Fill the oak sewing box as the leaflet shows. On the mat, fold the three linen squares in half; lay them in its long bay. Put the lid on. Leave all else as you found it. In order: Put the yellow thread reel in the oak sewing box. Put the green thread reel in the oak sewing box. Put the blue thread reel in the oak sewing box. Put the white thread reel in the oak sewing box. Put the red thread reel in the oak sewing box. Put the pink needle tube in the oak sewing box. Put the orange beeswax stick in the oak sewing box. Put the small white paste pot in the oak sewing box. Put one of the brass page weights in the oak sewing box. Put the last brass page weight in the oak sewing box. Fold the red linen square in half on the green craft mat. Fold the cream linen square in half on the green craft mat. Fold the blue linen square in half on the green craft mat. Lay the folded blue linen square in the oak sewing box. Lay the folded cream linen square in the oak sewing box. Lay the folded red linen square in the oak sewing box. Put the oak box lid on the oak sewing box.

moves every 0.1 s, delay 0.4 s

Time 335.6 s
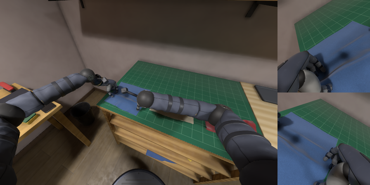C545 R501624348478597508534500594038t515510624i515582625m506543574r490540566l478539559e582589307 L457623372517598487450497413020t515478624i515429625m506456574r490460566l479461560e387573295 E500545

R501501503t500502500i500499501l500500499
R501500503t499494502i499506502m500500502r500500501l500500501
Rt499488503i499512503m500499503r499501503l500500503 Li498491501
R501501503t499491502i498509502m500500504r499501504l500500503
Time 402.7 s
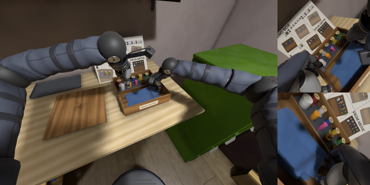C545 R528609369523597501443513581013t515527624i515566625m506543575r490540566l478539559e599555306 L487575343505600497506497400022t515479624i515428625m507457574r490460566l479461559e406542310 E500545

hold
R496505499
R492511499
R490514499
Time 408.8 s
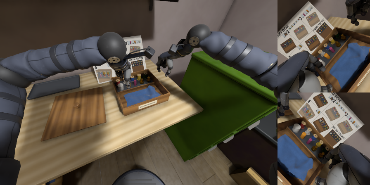C545 R532576365500600500440500580021t515522624i515572625m506544575r490540566l478539559e609546298 L487575343505600497506497400022t515479624i515428625m507457574r490460566l479461559e406542310 E500545

R501499499 B482501444
R501499499 B480501438
L500500499 B478501432
L501500499 B477502427
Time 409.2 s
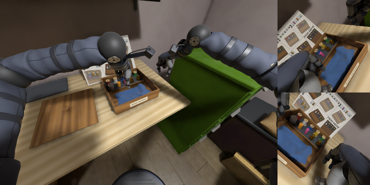C545 R532576365500600500440500580021t515522624i515572625m506544575r490540566l478539559e607546301 L487575343505600497506497400022t515479624i515428625m507457574r490460566l479461559e405542309 E500545

R501499499 B476502423
B475502421
B474502420
B474502418
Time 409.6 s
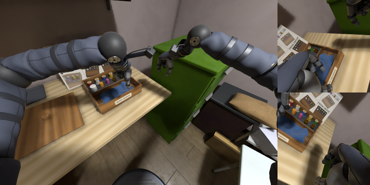C545 R532576365500600500440500580021t515522624i515572625m506544575r490540566l478539559e607546302 L487575343505600497506497400022t515479624i515428625m507457574r490460566l479461559e404542308 E500545

B474502417
B474502417
B474502418
B474502419
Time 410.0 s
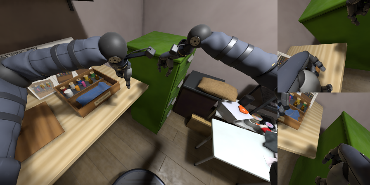C545 R533576365500600500440500580021t515522624i515572625m506544575r490540566l478539559e606546303 L487575343505600497506497400022t515479624i515428625m507457574r490460566l479461559e404542308 E500545

B475502422
B476502426
B478502430
B479502435
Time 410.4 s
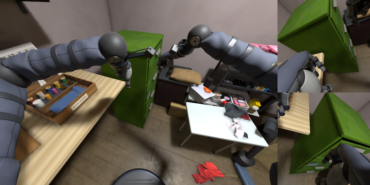C545 R533576365500600500440500580021t515522624i515572625m506544575r490540566l478539559e606546303 L487575343505600497506497400022t515479624i515428625m507457574r490460566l479461559e404542308 E500545

L499500500 B481502441
R499500500 B483501448
B486501454
B488501460
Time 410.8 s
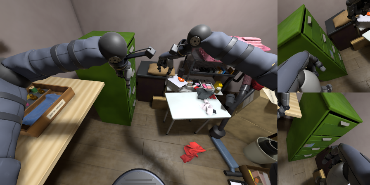C545 R533576365500600500440500580021t515522624i515572625m506544575r490540566l478539559e607546302 L487575343505600497506497400022t515479624i515428625m507457574r490460566l479461559e404542309 E500545

B490501467
R499500500 L499500500 B492501476
B495501484
R497500501 L497500500 B498501492
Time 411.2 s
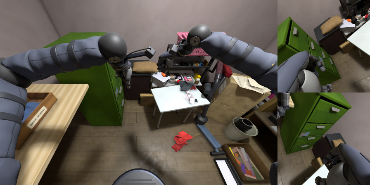C545 R532576365500600500440500580021t515522624i515572625m506544575r490540566l478539559e608546301 L487575343505600497506497400022t515479624i515428625m507457574r490460566l479461559e405542309 E500545

B498501497
R499501501499500500500 B494501499
B488501500
B482501501
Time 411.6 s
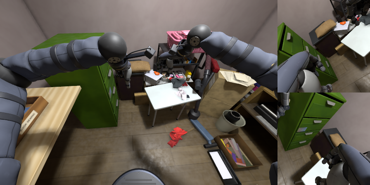C545 R532576365500600500440500580021t515522624i515572625m506544575r490540566l478539559e608546299 L487575343505600498506497400022t515479624i515428625m507457574r490460566l479461559e406542310 E500545

B476501503
L500499499 B470500505
B465500506
B460500505
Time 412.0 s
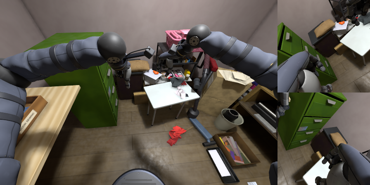C545 R532577365500600499440501580021t515522624i515572625m506544575r490540566l478539559e608546298 L486575343505600497506497400022t515479624i515428625m507457574r490460566l479461559e406542309 E500545

B455500504
B450500505
B446500504
B442499504
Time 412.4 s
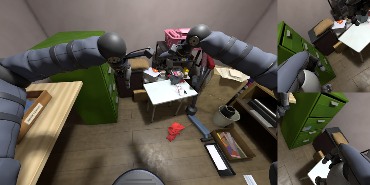C545 R532577365500600499440501580021t515522624i515572625m506544575r490540566l478539559e609546300 L487575343505600497506497400022t515479624i515428625m507457574r490460566l479461559e406542311 E500545

B438499504
B435499503
B432499501
B430499501
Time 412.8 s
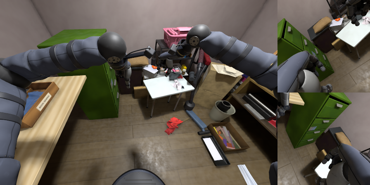C545 R532576365500600500440500580021t515522624i515572625m506544575r490540566l478539559e608546301 L487575343505600497506497400022t515479624i515428625m507457574r490460566l479461559e406542313 E500545

B428499500
B427499500
B426499499
B425499499
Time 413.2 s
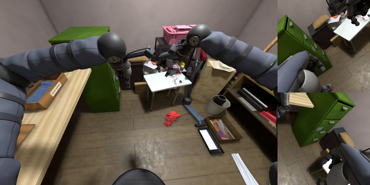C545 R532576365500600500440500580021t515522624i515572625m506544575r490540566l478539559e608546302 L487575343505600497506497400022t515479624i515428625m507457574r490460566l479461559e406542314 E500545

B425500498
B426500498
B427500499
B428500500
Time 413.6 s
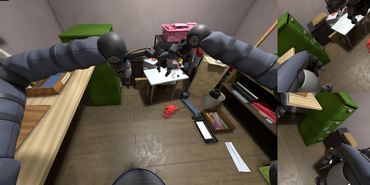C545 R532576365500600500440500580021t515522624i515572625m506544575r490540566l478539559e608546298 L487575343505600497506497400022t515479624i515428625m507457574r490460566l479461559e406542310 E500545

B429500499
B432500500
B435500500
B438500500
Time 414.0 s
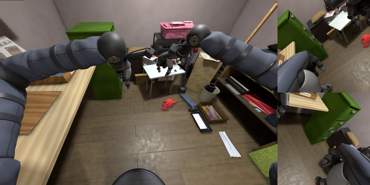C545 R532576365500600500440500580021t515522624i515572625m506544575r490540566l478539559e608546298 L487575343505600497506497400022t515479624i515428625m507457574r490460566l479461559e406542310 E500545

B441500500
B445500500
B450500500
B455500499
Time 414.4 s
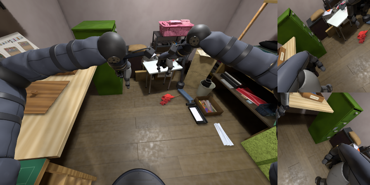C545 R532576365500600500440500580021t515522624i515572625m506544575r490540566l478539559e608546299 L487575343505600497506497400022t515479624i515428625m507457574r490460566l479461559e406542310 E500545

B459500499
B464500500
B470500500
B475500500
